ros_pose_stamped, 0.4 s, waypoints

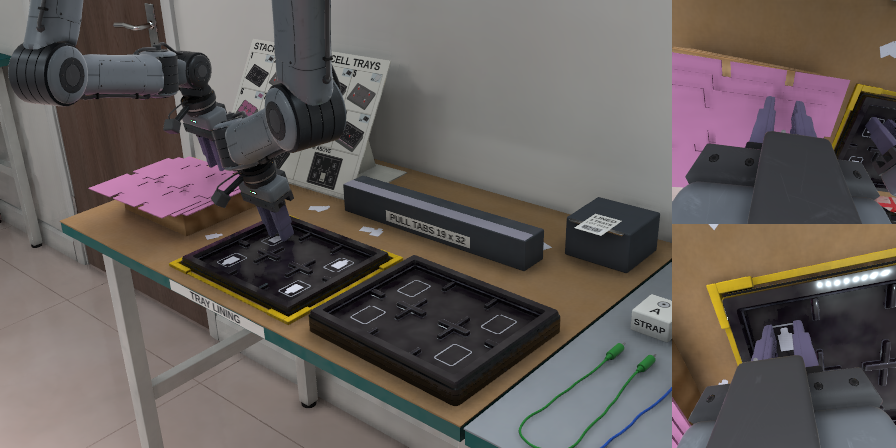R 236 85 17, 27 0 -96, 0 -100 1, 24. L 268 299 101, 20 0 -98, 0 -100 0, 24. Base. Camera -727 -1087 732, 62 66 -42, 70 -71 -7
right_pose: {position: {x: 0.2364, y: 0.0850, z: 0.0174}, orientation: {x: 0.991, y: 0.000, z: 0.134, w: 0.003}}
right_gripper: {position: 0.0243}
left_pose: {position: {x: 0.2682, y: 0.2986, z: 0.1005}, orientation: {x: -0.995, y: 0.001, z: -0.103, w: 0.001}}
left_gripper: {position: 0.0242}
base: {forward: 0.0000, left: 0.0000, turn_left: 0.000}

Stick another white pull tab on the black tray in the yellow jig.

right_pose: {position: {x: 0.2216, y: 0.0854, z: 0.0221}, orientation: {x: 0.998, y: 0.003, z: 0.069, w: 0.000}}
left_pose: {position: {x: 0.2681, y: 0.2987, z: 0.1006}, orientation: {x: -0.995, y: 0.001, z: -0.103, w: 0.001}}
